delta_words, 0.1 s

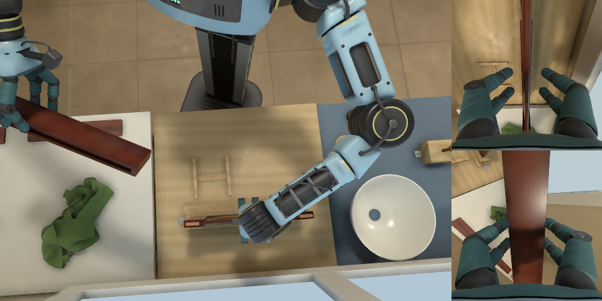R -344 497 157, -11 73 -67, -25 -67 -70, 50, tips 19 -33 130, 19 33 131, -19 31 131, -19 -33 131. L 67 834 -44, -1 100 -3, 7 -3 -100, 43, tips 18 30 131, 19 -29 131, -19 -30 131, -19 30 131. Base. Camera 1854, 0 98 18, 100 0 0

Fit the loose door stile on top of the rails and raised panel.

R right 7 down 4 near 4 tipright 2 close 15t500532489i500451474m500453477r500549474 L up 10 open 4t500503500i500496500m500497500r500503500 B500500500
